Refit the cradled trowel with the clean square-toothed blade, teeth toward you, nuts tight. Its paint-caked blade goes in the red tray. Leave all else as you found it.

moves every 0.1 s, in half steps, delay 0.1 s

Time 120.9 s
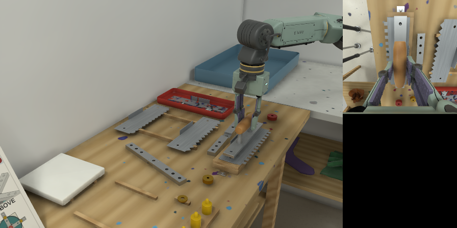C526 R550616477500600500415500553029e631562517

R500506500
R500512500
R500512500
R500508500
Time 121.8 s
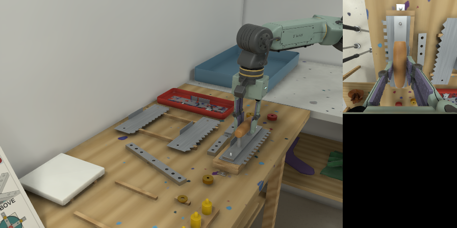C526 R550619477500600500415500553029e631563518

hold
hold
R500488500
R500468500
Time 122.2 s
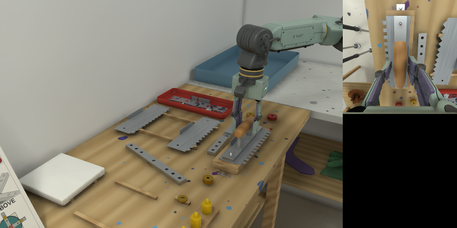C526 R550619477500600500415500553040e631563518

R502452501
R502446501
R491454488500494500500
R474474465500480500500
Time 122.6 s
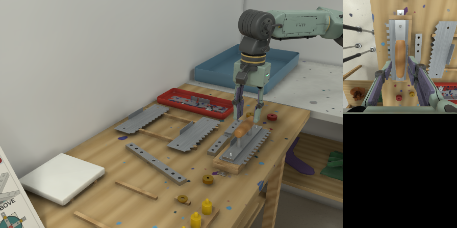C526 R550608477500600500415500553040e631559516

R458490446501468498500
R447496431500460500500
R443502423500456500500
R441506421500454500500
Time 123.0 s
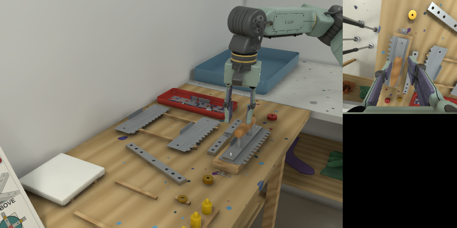C526 R541606464500600500405500530040e617557515

R442516424500454500500
R443532425499454502500
R448546429499454502500
R454552438499456502500
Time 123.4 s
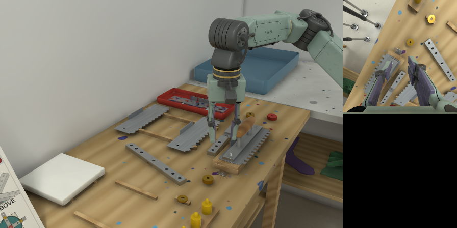C526 R528611447501600500400501495040e596559509

R461548451499464502500
R474536465499474502500
R486522479499484502500
R493508492
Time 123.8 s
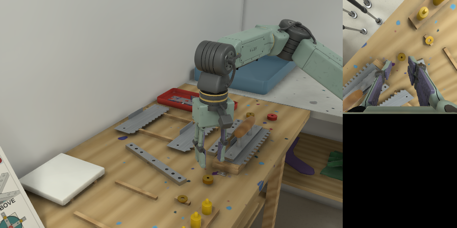C526 R521620437501600500404501471040e582565505

hold
hold
hold
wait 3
R500516500500500500497
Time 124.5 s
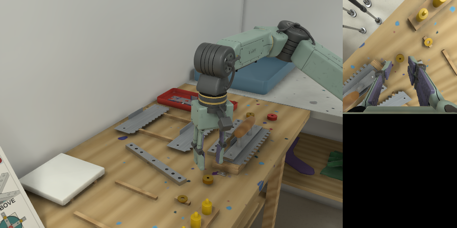C526 R521621437500600500405500470040e581566504

R499532502
R499544502
R500546500
R500542500
